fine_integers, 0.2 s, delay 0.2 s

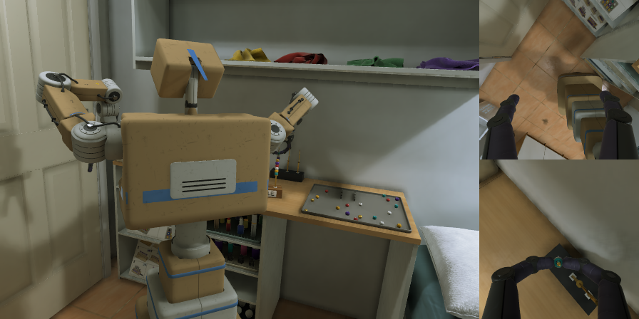R 513 -619 125, 47 2 -88, 4 -100 0, 11, tips 0 -15 129, 0 12 131. L 409 216 137, 0 0 -100, 0 -100 0, 126, tips 0 75 146, 0 -74 147. Base. Camera -936 276 521, 88 -41 -25, -41 -91 5
51323,-61907,12516,-30366,-540,-7665,1052,0,-1510,12941,0,1202,13066,40888,21623,13662,-31410,0,25,12610,0,7455,14602,0,-7402,14657,0,0,0

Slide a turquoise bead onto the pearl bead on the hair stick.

51328,-61905,12520,-30373,-525,-7656,2733,0,-2347,13038,0,2141,13075,40880,21622,13668,-31414,0,12,12610,0,7455,14602,0,-7402,14657,19,6,0
